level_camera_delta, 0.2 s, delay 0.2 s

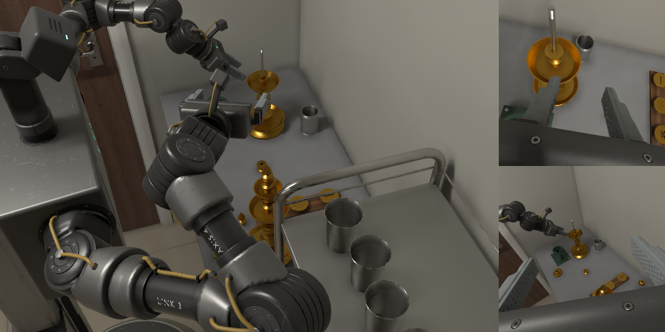R -65 679 781, 21 35 91, 98 -5 -20, 110. L -81 1053 1335, 68 71 17, 25 0 -97, 50. Base. Camera 2112, -4 74 67, 100 5 0

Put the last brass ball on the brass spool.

R501500500 L502500499 B500500427
